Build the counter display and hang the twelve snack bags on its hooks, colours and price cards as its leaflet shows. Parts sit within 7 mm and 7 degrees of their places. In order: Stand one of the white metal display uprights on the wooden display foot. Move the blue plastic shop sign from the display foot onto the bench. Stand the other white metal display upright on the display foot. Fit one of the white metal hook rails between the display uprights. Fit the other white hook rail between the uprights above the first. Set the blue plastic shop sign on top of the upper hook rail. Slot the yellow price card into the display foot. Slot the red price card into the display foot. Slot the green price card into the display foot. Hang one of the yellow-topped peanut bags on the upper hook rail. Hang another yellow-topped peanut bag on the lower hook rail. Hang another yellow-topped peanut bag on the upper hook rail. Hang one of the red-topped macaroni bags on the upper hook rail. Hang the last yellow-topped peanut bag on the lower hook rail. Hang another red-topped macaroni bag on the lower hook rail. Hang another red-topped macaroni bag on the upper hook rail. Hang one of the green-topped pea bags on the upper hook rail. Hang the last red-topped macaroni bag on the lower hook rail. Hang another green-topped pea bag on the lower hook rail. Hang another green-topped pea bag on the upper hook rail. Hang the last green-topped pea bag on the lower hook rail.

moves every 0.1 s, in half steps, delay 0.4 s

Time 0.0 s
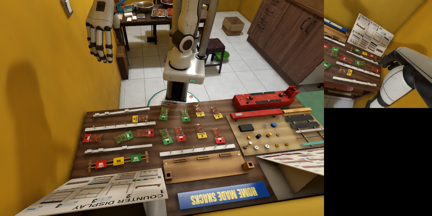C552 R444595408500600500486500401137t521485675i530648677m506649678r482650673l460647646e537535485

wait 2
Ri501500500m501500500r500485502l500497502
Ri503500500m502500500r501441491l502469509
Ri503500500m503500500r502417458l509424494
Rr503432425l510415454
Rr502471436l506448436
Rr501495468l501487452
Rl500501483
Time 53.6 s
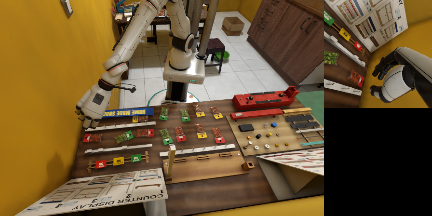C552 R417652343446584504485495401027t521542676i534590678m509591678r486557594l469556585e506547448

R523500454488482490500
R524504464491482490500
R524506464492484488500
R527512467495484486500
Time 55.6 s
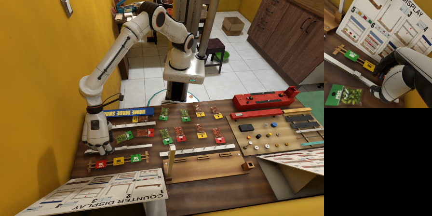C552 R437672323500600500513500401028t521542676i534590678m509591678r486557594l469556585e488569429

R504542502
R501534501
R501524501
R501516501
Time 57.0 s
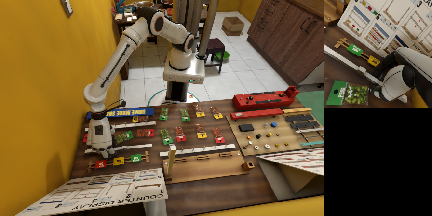C552 R438683322499600500513500401023t522543677i534587678m509587678r486557594l469556585e487573427

Rt500507499i500495500m500494500
Rt500502500i500495500m499500500
Rt500503499i500499500m500499499
Rt500508498i499498499m500497498r500500499l501500499
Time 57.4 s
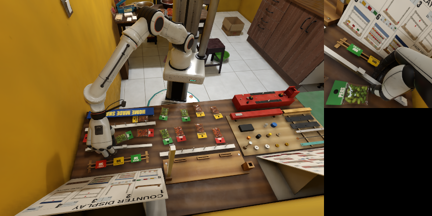C552 R438683322499600500513500401014t522546677i534582678m509580678r486557594l469556585e487573427

Rt501513496i499496498m500494498r500500496l501500496
R501502501t501516496i499495498m499493498
R501496501i499495498r500500496l501501496
R501486501m499494497r500500496l501501496
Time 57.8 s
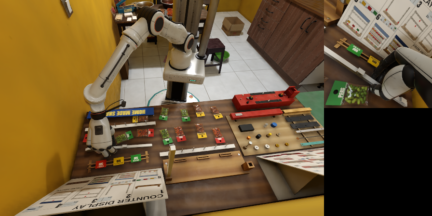C552 R438683322499600500513500401012t522546677i534579678m509579678r486557594l469556585e487573427

R501474501r500500496
R504456499499498501500i499494498r500501496l500501497
R512436492496496501500r500501496l500501497
R521418484490494504500
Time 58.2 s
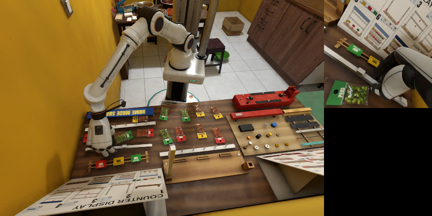C552 R438683322499600500513500401009t522548677i534579678m509578678r486557590l470556581e487573427

R532410479486490505500r500501496l500501497
R544406477484484506500
R549406477483482508500
R555408477483482508500r499502499l500501499
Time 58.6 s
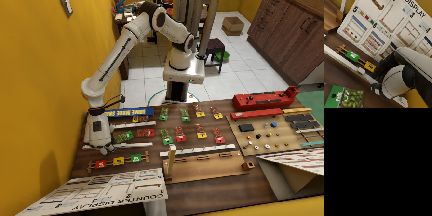C552 R439672321498600497515497401009t522548677i534579678m509578678r486558584l470558576e489569429

R559412482483480508500
R563414486481478509500
R570416488481476509500r500502499
R571422489481476509500
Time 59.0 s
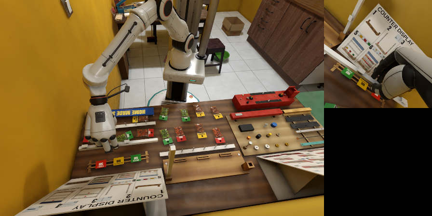C552 R447654316494599485525487404009t522548677i534579678m509578678r486558581l469559573e496560434

R575428491480474510500
R580432495478474512500
R579436498480474513500
R581442500480472513500
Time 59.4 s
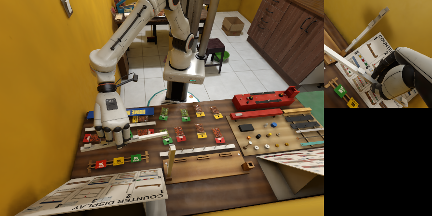C552 R463633311490594469544476413009t522548677i534579678m509578678r486561580l469560573e504552440

R582448501480472513500
R582454501478474512500
R582458501477474513500
R581464502478476515500
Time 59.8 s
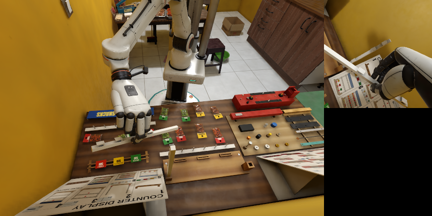C552 R480618309487587451562469428009t522548677i534579678m509578678r486561580l469560572e512545447

R582468504478476515500
R582472504477476513500
R582476504477474513500
R585478504475476514500
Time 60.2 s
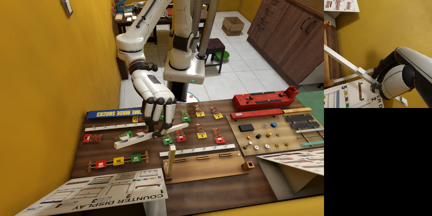C552 R498608308489575435578466448009t522548677i534579678m509578678r486561580l469560572e518541454

R585484504474478513500
R588486504474478513500
R589490503472478514500
R592494503471480513500
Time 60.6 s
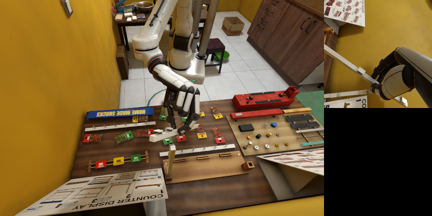C552 R517601308494561421590469469009t522548677i534579678m509578678r486561580l469560572e523539458

R595498500471482513500
R596502499470482514500
R601508498470484514500
R602514499471486513500
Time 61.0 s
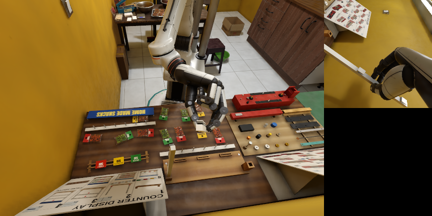C552 R537598308501543410596475489009t522548677i534579678m509578678r486561580l469560572e527538461

R601520498474488513500
R601530495477490510500
R602536494478494509500
R598542495481496509500
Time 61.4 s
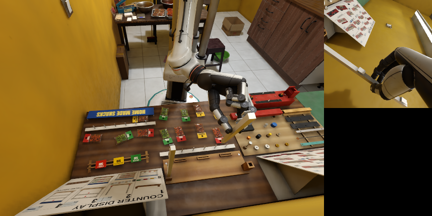C552 R557598307508525403599483504009t522548677i534579678m509578678r486561580l469560572e530538459

R595548495487496509500
R587552494490496507500
R567550496493498504500
R543540499497500503500
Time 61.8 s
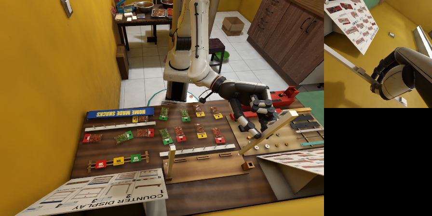C552 R579603306512508401599493512009t522548677i534579678m509578678r486561580l469560572e534540453

R520520501
R504504502500498500500
hold
hold
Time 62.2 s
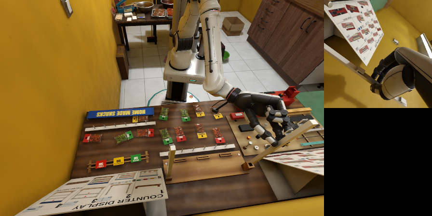C552 R599615304513500401599500513009t522548677i534579678m509578678r486561580l469560572e540545443

hold
R497496503
R496496504
R496496504
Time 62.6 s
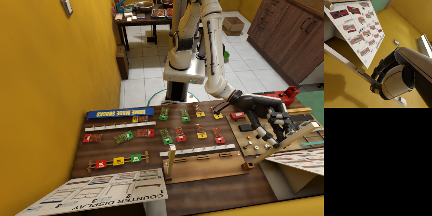C552 R601616304513500401599500513009t522548677i534579678m509578678r486561580l469560572e542546441

hold
R497496503
hold
hold
R498502504496498504500
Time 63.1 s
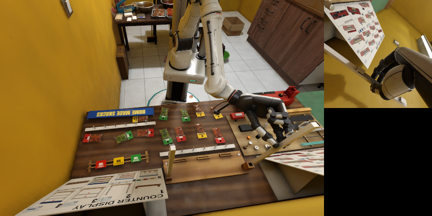C552 R601616304514500401599500514009t522548677i534579678m509578678r486561580l469560572e542546442

R500510508491494508500
R500514508
R498510504497498503500
R497504503499494501500t500513496i498493497
R494502503500488500500
R499500501499500499500
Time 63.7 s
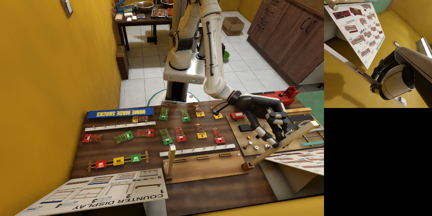C552 R601618305516497401599504516009t522548677i534579678m509578678r486561580l469560572e542546441

R504500502500520500500
R504500504500510500500
R494500505500486500500
R491502502500490500500
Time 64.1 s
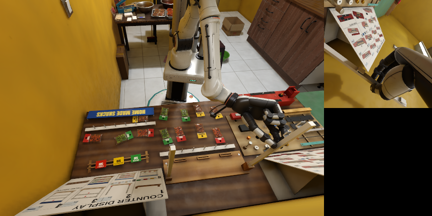C552 R601619305521496402598505521009t522548677i533579678m509578678r486561580l469560572e541548438

R501500501500512500500
R507502505
R500502506500500500500
R494504503500494500500
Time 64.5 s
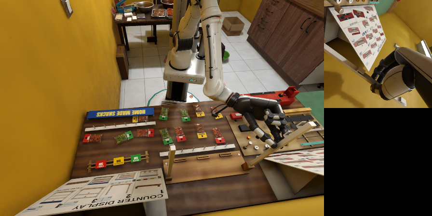C552 R601620305518496402598505518009t522548677i533579678m508578678r486561580l469560572e541548439

R496500501500496500500
hold
hold
R497514503
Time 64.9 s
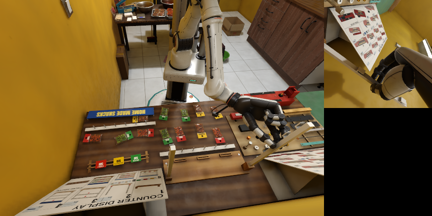C552 R601621305514496401599505514009t522548677i533579678m508578678r486561580l469560572e542547439

R497532503
R497542503
R497538503
R497528503
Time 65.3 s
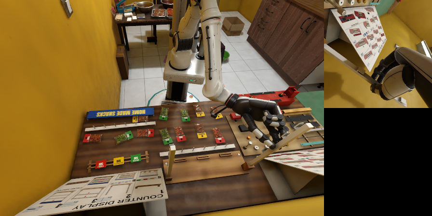C552 R601621305516496401599505516009t522548677i533579678m508578678r486561580l469560572e542548438

R498518504
hold
R500502503
hold
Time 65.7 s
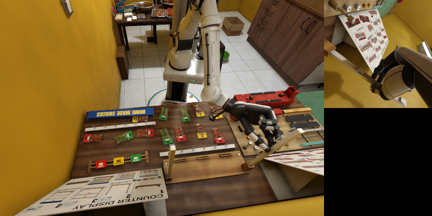C552 R601629305516496401599505516009t522548677i533579678m508578678r486561580l469560572e543551433

hold
Rt500510498i499495499m500494498
Rt500503499i500498499m500498499
Rt500499500i500501500m500501500
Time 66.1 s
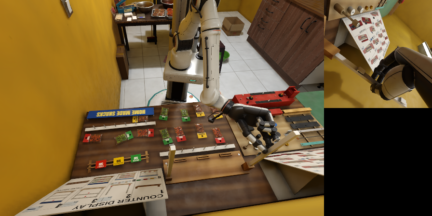C552 R601632305516496401599505516009t522548677i533579678m508578678r486561580l469560572e543552432

Rm500502500
Rt500499500i500502500m500502500
Rt500498500i500503500m500502500
Rt500495500i500507500m500507500r500499502l500499502
Rt500494499i500509500m500511499r500500505l500500504
Rt500497499r500498505l501497507
Rm500505500r500495506l502496506
R498496504t500501500r500497506l501498506
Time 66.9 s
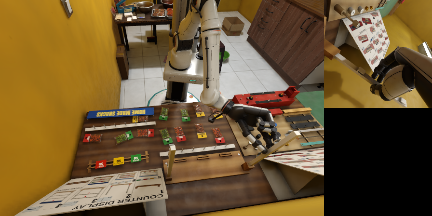C552 R601633305516496401599505516015t521545677i533582678m509580678r486561580l469560572e543552432

Rr500499503l501499505
Rr500500503l500500503
R497498506r500500503l500500502
hold
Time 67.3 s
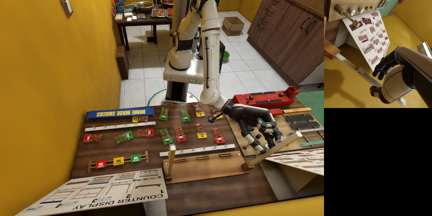C552 R601633305516496401599505516029t521541676i533590678m509591677r486558586l469556579e543552432

R497498508r500500503
R497498514r500500502
R494498529
R492496542
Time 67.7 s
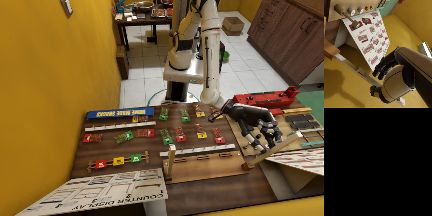C552 R601633305516496401599505516029t521541676i533591678m509591678r486557591l469555584e543552432

R492498548
R491500543
R494498527
hold
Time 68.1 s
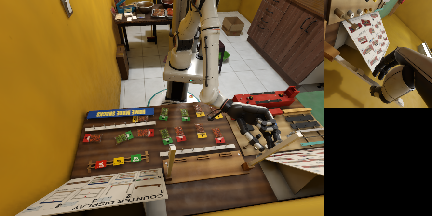C552 R601633309516496401599505516029t521541676i533591678m509591678r486557594l469556584e543551434

R499498501
hold
hold
B499493505
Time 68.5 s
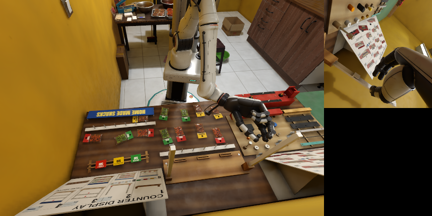C552 R599633317516496401599505516029t521541676i533591678m509591678r486557594l469556584e542548438

B499481514
B498468523
B497456531
B497447537
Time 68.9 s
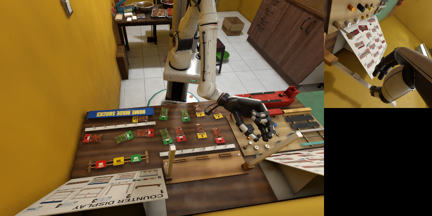C552 R599633317516496401599505516029t521541676i533591678m509591678r486557594l469556584e542548438

B498442542
B498439544
B497440543
B497442542
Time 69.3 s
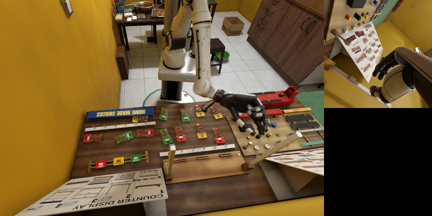C552 R598633326524496403597505524029t521541676i533591678m509591678r486557594l469556585e533548441

B497449537
B498458530
B498469523
B499482514
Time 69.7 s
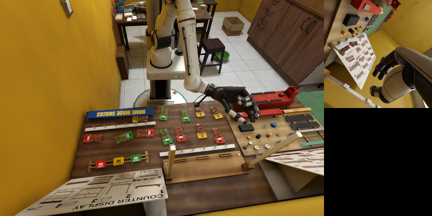C552 R594633340537496407593505536029t521541676i533591678m509591678r486557594l469556585e515548446

hold
hold
hold
hold
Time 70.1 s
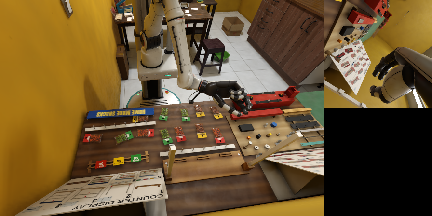C552 R590633349544496410590505544029t521541676i533591678m509591678r486557594l469556585e501548448

hold
R492512491509510498500t500499500i500501500m500501500
R484528479519524497500
R473538468524534497500
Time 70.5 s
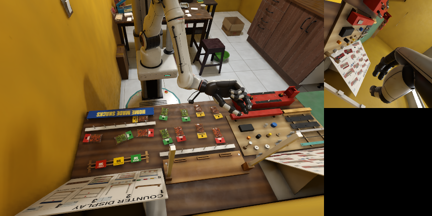C552 R591633349545496411589505544029t521541676i533591678m509591678r486557594l469556585e500548448

R461536460527542494500
R448530455527546491500
R444524456527548491500
R441518462529548490500
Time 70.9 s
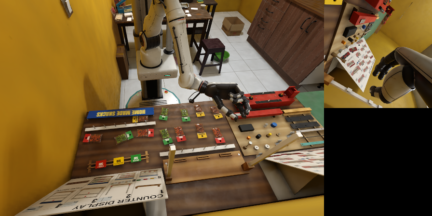C552 R589637346537502407593501537030t521541676i533591678m509592678r486557594l469556585e502548448

R441514470529548487500
R440512479529546484500
R441512483529544482500
R447510489529542479500
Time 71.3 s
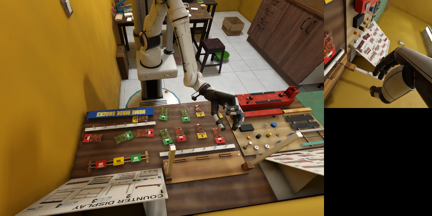C552 R576646335502523403600491499031t521540676i533592678m509592678r486557594l469556585e504548449

R452512495531540477500
R462510500530538473500
R470510503530536470500
R477510505530534467500
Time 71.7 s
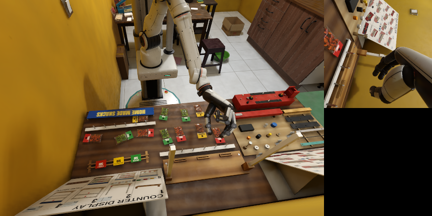C552 R563650330478543413593484468031t521540676i533592678m509592678r486557594l469556585e504547452

R481508503529534466500
R486508502527532464500
R492508500526530463500
R493512495524530462500
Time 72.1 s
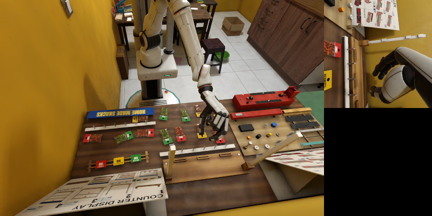C552 R555654330467567434576478439031t521540676i533592678m509592678r486557594l469556585e503546453

R489516491522530461500
R485526487522532461500
R480536483520532463500
R475546485515526472500
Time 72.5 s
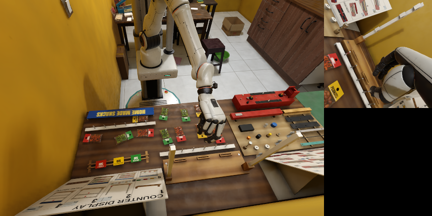C552 R552658331475588459552476418031t521540676i533592678m509592678r486557594l469556585e501546452

R474548489511520482500
R485528495505512490500
R494506500
hold
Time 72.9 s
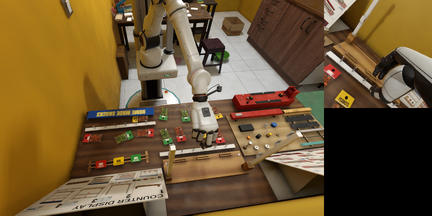C552 R550667329497598481521482404031t521540676i533592678m509592678r486557594l469556585e500548447

hold
hold
hold
R500498503
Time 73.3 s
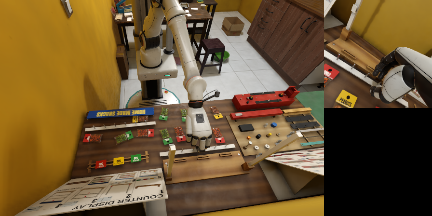C552 R548672328502599484513484402031t521540676i533592678m509592678r486557594l469556585e500551443

hold
hold
R499498501
hold
hold
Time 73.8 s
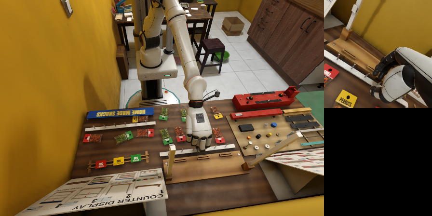C552 R548672328502599484514484402031t521540676i533592678m509592678r486557594l469556585e500551443

R500514497
R500528492
R500534494
R499530499
R499520501499500499500
R499514501
R497506506
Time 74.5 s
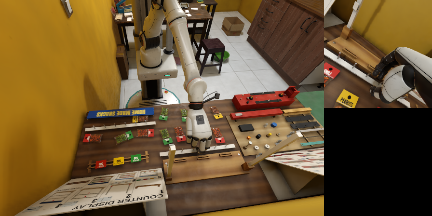C552 R548676327502599484514484402031t521540676i533592678m509592678r486557594l469556585e501553441

R497504511
R496504517
R496504520
R495504521
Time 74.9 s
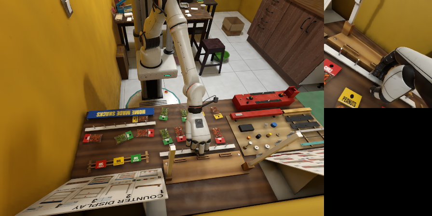C552 R549681326502599484514484402030t521540676i533592678m509592677r486557594l469556585e503555438

R496504520m501499501
R496504520
R496504520
R496504520
